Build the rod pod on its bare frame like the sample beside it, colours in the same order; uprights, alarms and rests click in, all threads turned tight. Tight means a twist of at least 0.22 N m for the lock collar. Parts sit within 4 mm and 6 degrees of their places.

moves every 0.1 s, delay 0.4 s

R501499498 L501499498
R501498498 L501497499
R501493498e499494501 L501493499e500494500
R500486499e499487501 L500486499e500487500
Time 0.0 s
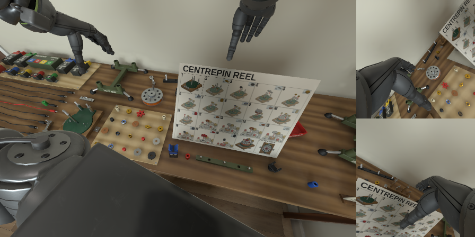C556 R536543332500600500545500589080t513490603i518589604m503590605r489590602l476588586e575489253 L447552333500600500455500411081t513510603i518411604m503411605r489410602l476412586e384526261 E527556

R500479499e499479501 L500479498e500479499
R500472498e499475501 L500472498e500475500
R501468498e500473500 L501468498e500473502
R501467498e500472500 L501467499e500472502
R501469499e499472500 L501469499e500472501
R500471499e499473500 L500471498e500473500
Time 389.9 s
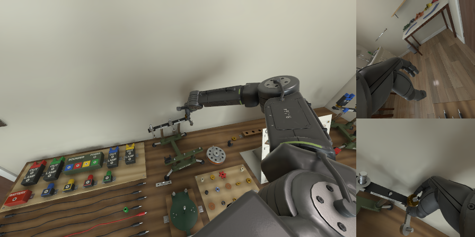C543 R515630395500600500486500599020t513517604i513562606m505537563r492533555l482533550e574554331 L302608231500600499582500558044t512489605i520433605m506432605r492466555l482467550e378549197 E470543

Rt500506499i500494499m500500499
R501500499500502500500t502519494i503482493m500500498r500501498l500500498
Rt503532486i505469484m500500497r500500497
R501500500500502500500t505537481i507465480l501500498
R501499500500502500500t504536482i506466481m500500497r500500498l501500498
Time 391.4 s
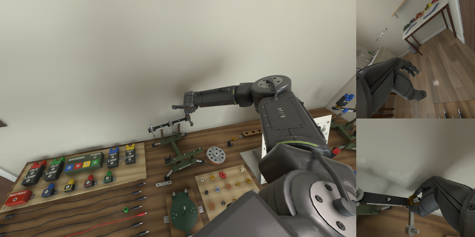C543 R515631395500600499512501599011t509523604i513556605m505537555r492533549l482533544e570555333 L302608231500600499582500558044t512489605i520433605m506432605r492466555l482467550e379549196 E470543

Rt514536482m500501499r499501499l500501499
R502499499500507500500
R502499499500497500500t517536481
hold
Rt518536481r500501500
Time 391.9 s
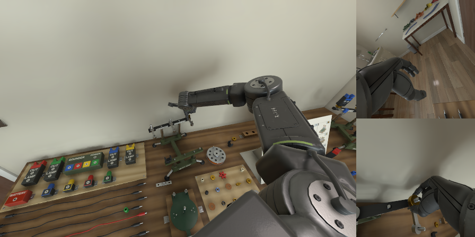C543 R515631395500600500535500594009t505524603i515555605m505537553r492534548l482534543e566556334 L302608231501600499582500558044t512489605i520433605m506432605r492466555l482467550e379549196 E470543

hold
hold
R501499499500505500500t518537480i506465480
R501499499500509500500
R501499499500513500500
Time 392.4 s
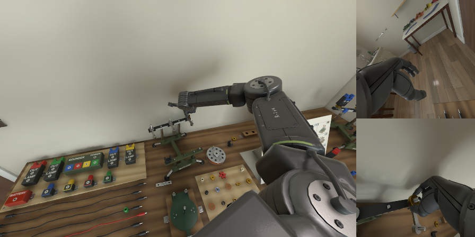C543 R515631395500600500534500594010t506524603i515555605m505538553r491535547l482535543e566556334 L302608231500600499582500558044t512489605i520433605m506432605r492466555l482467550e379549196 E470543

R501499499500513500500
R501499499500510500500t520537480
hold
hold
hold
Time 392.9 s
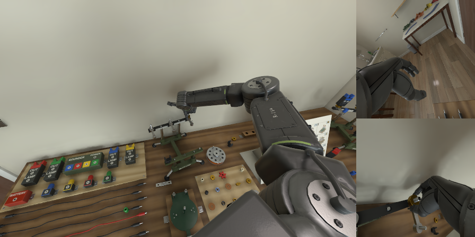C543 R515631395500600500542500591010t506524603i514555605m505538553r491536547l482535543e564556334 L302608231500600499582500558044t512489605i520433605m506432605r492466555l482467550e379549196 E470543

hold
Rt512521494i501480493
R501499498500501500500t500501500i500499500
Rt500499500i500501500
R502499498t501499500i501501500
R502499499500502500500t502498500i501501500
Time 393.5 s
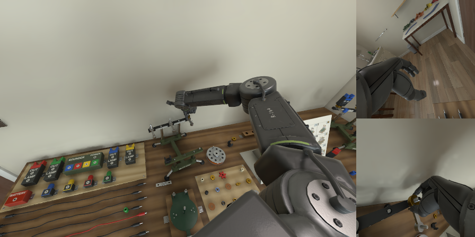C543 R515631395500600500547500588010t505524603i514555605m505538553r491536547l482535543e563557335 L302608231500600499582500558044t512489605i520433605m506432605r492466555l482467550e379549196 E470543

R502499499t501498500i500501500
R501494499t504492500i500506499m500499504r500500501l500500501
R501488499t505494500i498507499m500498506r500498505l500499504
R501481499t505497501i498505500m500498506l500499503
R502477499t504500501i499500500m500500505r500499503l501499505
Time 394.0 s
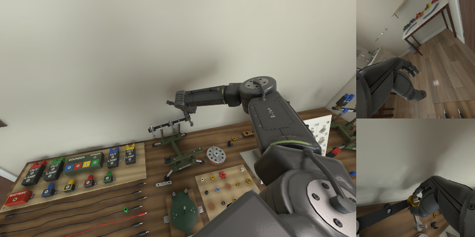C543 R515631395500600500548500588015t505521604i515559606m505538553r491536547l482535543e562557335 L302608231500600499582500558044t512489605i520433605m506432605r492466555l482467550e379549196 E470543

R502482499i500497500m500501504r500500502
Ri500497500r500500502l501499503
hold
R501499500m500500501r500500502l500500501
hold
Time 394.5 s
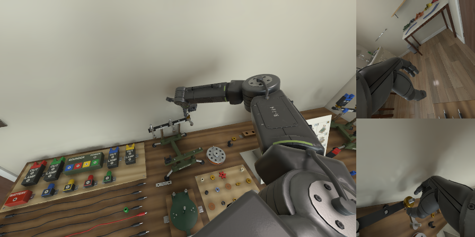C543 R515625395500600500549500587022t511515605i513565605m505536560r491534552l482533547e564555335 L302608231501600499582500558044t512489605i520433605m506432605r492466555l482467550e379549196 E470543

hold
Rr500500501
R501499498500498500500t501502500i500499500e498496500
R501496492500493500500
R501492485500486500500
R502487476500478500500
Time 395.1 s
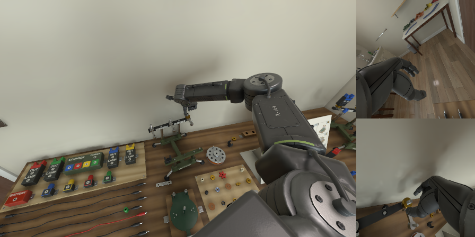C543 R515623395500600500549500587021t512515605i513562605m505537562r492534555l482533550e564554334 L302608231501600499582500558044t512489605i520433605m506432605r492466555l482467550e379549196 E470543

R503484469500472501500
R503481466500469501500
R503482465500468501500
R502483468500471500500
R501486474500475500500
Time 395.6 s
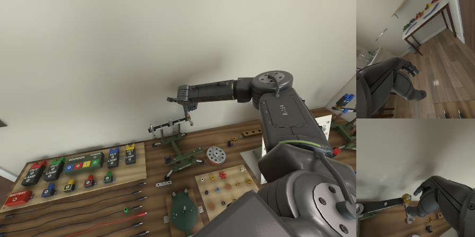C543 R515621390500600500533500594019t513517605i513562605m505537562r492534556l482533550e569551333 L302608231501600499582500558044t512489605i520433605m506432605r492466555l482467550e379549196 E470543

R501491483500484500500
R501495491
hold
hold
hold
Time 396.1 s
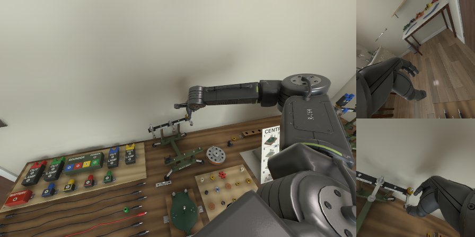C543 R515614378500600501493499600019t513517605i513562605m505537562r492534556l482533550e584550326 L302608231501600499582500558044t512489605i520433605m506432605r492466555l482467550e378549197 E470543

hold
R501500499499499500500
R499501496499496502500e499496500
R494502490497487505500
R487501480496474511500
R481496472498464517500
R478489468503459522500
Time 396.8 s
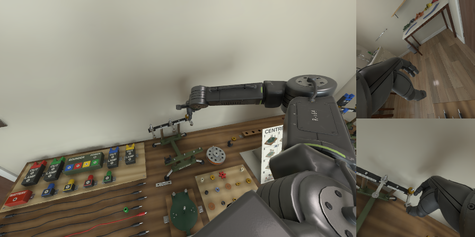C543 R515613376500600500489500599019t513517605i513562605m505537562r492534556l482533550e587550325 L302608231500600499582500558044t512489605i520433605m506432605r492466555l482467550e378549197 E470543

R479482470508462525500
R484479477509471522500
R491483486507482516500
R496491493
R499497497502497504500
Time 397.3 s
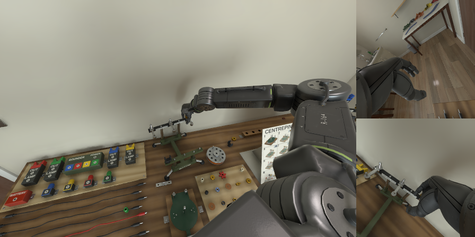C543 R509613368486599495455498589019t513517605i513562605m505537562r492534556l482533550e594551320 L302608231501600499582500558044t512489605i520433605m506432605r492466555l482467550e378549197 E470543

hold
hold
R501499499
R501499500500499500500
R498498510501494501500e492494506
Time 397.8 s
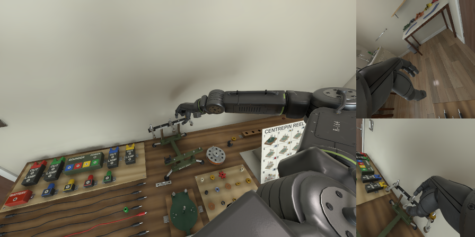C543 R504607363467594497435480574019t513517605i513562605m505537562r492534556l482533550e599553315 L302608232501600499582500558044t512489605i520433605m506432605r492466555l482467550e378549197 E470543

R496497522504488503500e486492512
R493501534506483505500e480499519
R493509541508480506500e477513520 Le499501502
R493516544509479507500e473530520
R501524529508484511500e484536511
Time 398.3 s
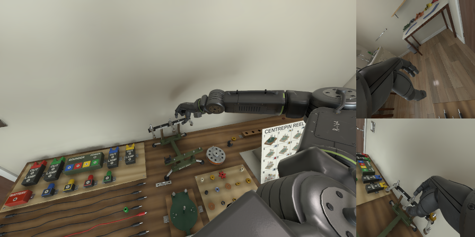C543 R503607364466594496433479571019t513517605i513562605m505537562r492534556l482533550e599553315 L302608232500600499582500558044t512489605i520433605m506432605r492466555l482467550e378549197 E470543

R514534507504492516500e502542494
R524535487500501517500e518536480
R527526477497507513500e524525475
R524516474495509509500
R519511473494509506500
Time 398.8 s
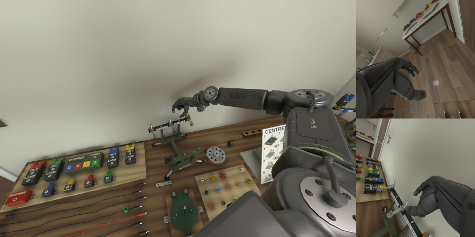C543 R501613378458591495420466549019t513517605i513562605m505537562r492534556l482533550e591558322 L302608231501600499582500558044t512489605i520433605m506432605r492466555l482467550e379549196 E470543

R516510473493509505500
R515509473493509505500
R516508473493509504500
R517507473493509504500
R517506473493509504500
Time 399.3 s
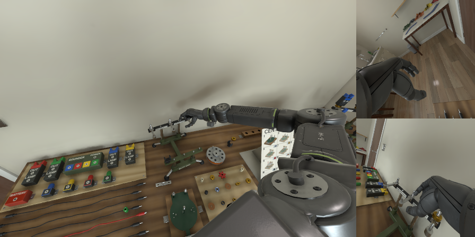C543 R509622370444583496431456558019t513517605i513562605m505537562r492534556l482533550e598568314 L302608231500600499582500558044t512489605i520433605m506432605r492466555l482467550e378549197 E470543

R517507473492509504500
R518507472492510504500
R522512467487514507500
R528518462482519510500
R528527474476523514500
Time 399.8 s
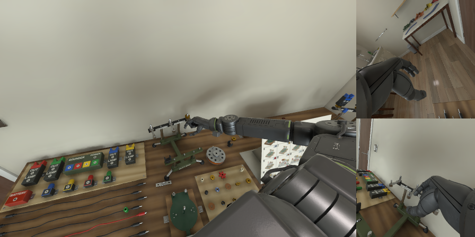C543 R515625360439579495442459571019t513517605i513562605m505537562r492534556l482533550e607570304 L302608232500600499582500558044t512489605i520433605m506432605r492466555l482467550e378549197 E470543

R521534494474524516500e500539466
R507538524475521517500e484547493
R494539548478516517500e469552516
R485536565483511515500e457553530
R480532572486508513500e447550537
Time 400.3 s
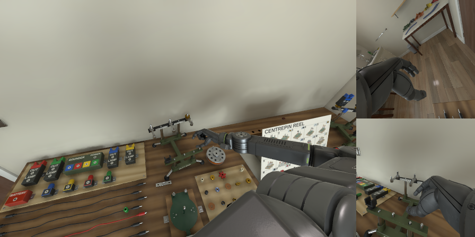C543 R524631348428569494466472590019t513517605i513562605m505537562r492534556l482533550e614576287 L302608232501600499582500558044t512489605i520433605m506432605r492466555l482467550e378549197 E470543

R478528572490506510500
R477524569492504508500
R479519559495503506500
R483513547496502505500
R490508530
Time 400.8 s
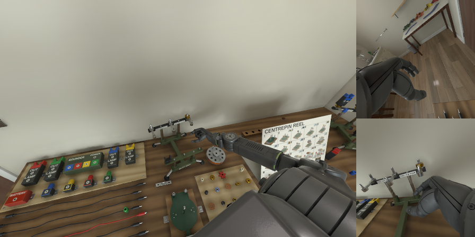C543 R520646369413549493488494599019t513517605i513562605m505537562r492534556l482533550e602597290 L302608232500600499582500558044t512489605i520433605m506432605r492466555l482467550e378549197 E470543

R496503515
R500501505
hold
hold
hold
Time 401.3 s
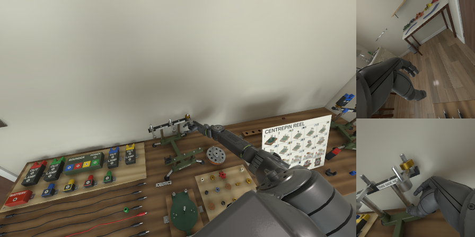C543 R512653389409540492491501600019t513517605i513562605m505537562r492534556l482533550e578608304 L302609231501600499582500558044t512489605i520433605m506432605r492466555l482467550e379549197 E470543

hold
hold
R500499499
hold
hold
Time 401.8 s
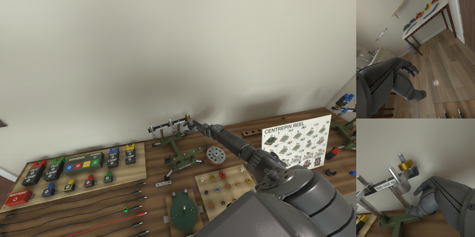C543 R512653390409541493492500600019t513517605i513562605m505537562r492534556l482533550e577608306 L302608231500600499582500558044t512489605i520433605m506432605r492466555l482467550e378549197 E470543

hold
R490504499
R479509499
R473511498
R475510499
R484507499501501500500
R492503499
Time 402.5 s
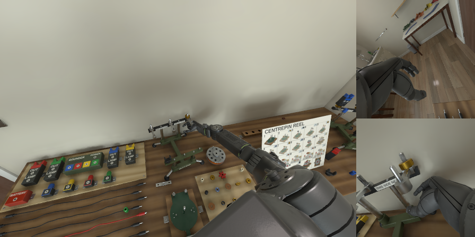C543 R510654390409541493492500600019t513517605i513562605m505537562r492534556l482533550e576608306 L302608231500600499582500558044t512489605i520433605m506432605r492466555l482467550e378549197 E470543

hold
hold
hold
hold
Rt500505500i500495500
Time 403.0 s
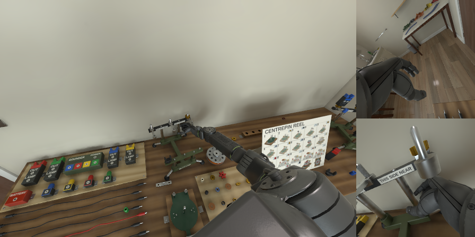C543 R502657390409541493493500600019t513517605i513562605m505537562r492534556l482533550e570611306 L302609231501600499582500558044t512489605i520433605m506432605r492466555l482467550e379549197 E470543

hold
Rt500505500i500495500
Rt500505500i500495500
Rt500505500i500495500
Rt500505500i500495500
Rt500505500i500495500
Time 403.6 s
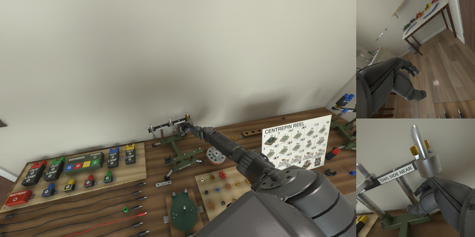C543 R502657390409541493493500600013t513521605i513558605m505537562r492534556l482533550e569611306 L302609231501600499582500558044t512489605i520433605m506432605r492466555l482467550e378549197 E470543

Rt500505500i501495500
Rt500502499i500498499
Rt501514495i502486495m500500499r500500499l500500499
Rt503526488i505475488m500500497r500500497l500500498
Rt504533482i507468481
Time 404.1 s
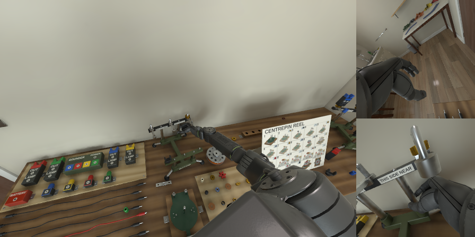C543 R502657390409541493493500600004t513527605i513551606m505537563r492534556l482533550e569611306 L302608231500600499582500558044t512489605i520433605m506432605r492466555l482467550e378549197 E470543

Rm500500497r500500498l501500498
Rm500500497r500500498l501501498
Rt504531483r500500498
Rm500500497r500500498l500500498
hold
Rm500500498r500500498l500500498
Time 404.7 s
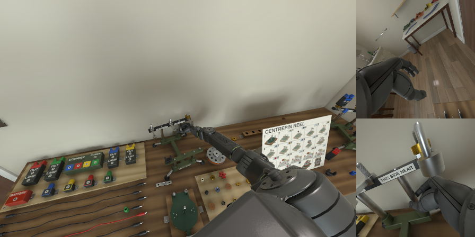C543 R502657390409541493492500600000t513531604i514547605m505537559r492534553l482533547e570611306 L302609231501600499582500558044t512489605i520433605m506432605r492466555l482467550e379549197 E470543

R504499500m500500498r500500498
R508499498500502500500
R512499496500503500500m500500498r500501498l500501499
R516499495500505500500
R520499494500505500500
R522498493500506500500
R523499492500506500500
R523499492500506500500
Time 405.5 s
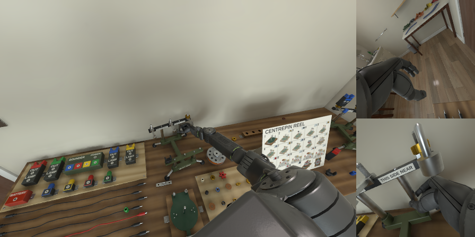C543 R503657389409541494494500600000t513532604i514548605m506537554r492534548l482534544e571611305 L302609231501600499582500558044t512489605i520433605m506432605r492466555l482467550e379549196 E470543

R522499492500506500500
R521499491500506500500
R521499491500506500500
R522499491500506501500
R521499491500505501500
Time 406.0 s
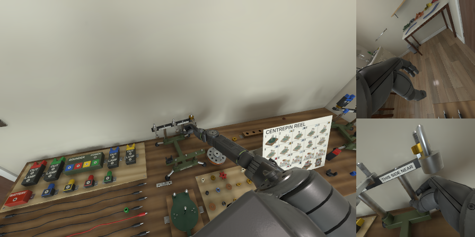C543 R508657387409541501501500600000t513533603i514551605m506537553r492534548l482535543e577612300 L302609231501600499582500558044t512489605i520433605m506432605r492466555l482467550e379549195 E470543

R517499492
R512499494500502500500
hold
hold
hold
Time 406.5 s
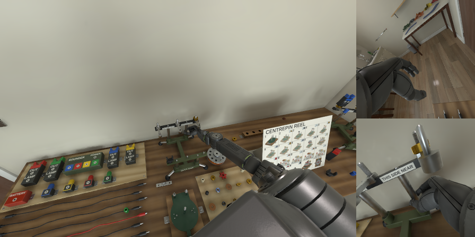C543 R514657385409541508509500600000t513534603i514551606m506537553r492534548l482535543e582612295 L302609231501600499582500558044t512489605i520433605m506432605r492466555l482467550e379549195 E470543

hold
hold
R502499499
hold
hold
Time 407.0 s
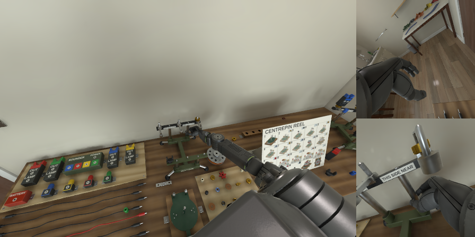C543 R515657385409541510511500599000t513534603i513551605m506537553r492534548l482535543e582612294 L302609231501600499582500558044t512489605i520433605m506432605r492466555l482467550e379549196 E470543

hold
R501499499
hold
hold
hold
R501499499
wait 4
R503499498t502515493i503483493r500501500
R505499497501500500500t500499500i500499500r500500499
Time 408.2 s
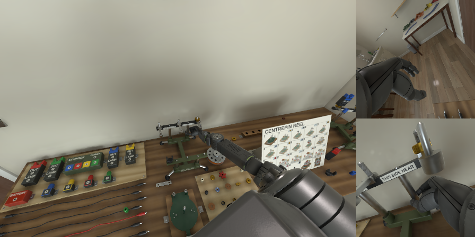C543 R514657385409541510511500599000t513534603i513549605m506537553r492534548l482535543e581612295 L302608231500600499582500558044t512489605i520433605m506432605r492466555l482467550e378549197 E470543

Ri500501500r500499500
R504499497500500500500t500499500i499500500r500499500
Rt500499500i500500499
R504499498t500498500i500500499
R509497500t500489501i500506499m500500503r500500502l500500501
R517494500t500486501i499510499m500499506r500501504l501498503
R528489499t500488501i499510499m500499506r500500504l500499504
R534486497i500504500m500500505
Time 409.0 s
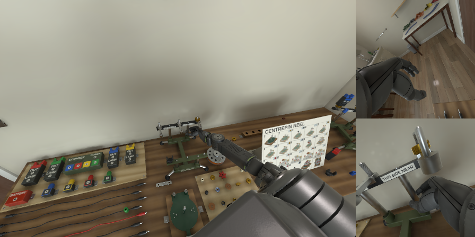C543 R515657385409541510511500599001t513532603i513554606m506537553r492534548l482535543e582612295 L302609231501600499582500558044t512489605i520433605m506432605r492466555l482467550e379549197 E470543

R527488497i500499500m500500504r500500502l500500501
R516492498l500500501
Rt500499500i500498500r500500502l500500501
Rl500500501
Rr500500502l500500501
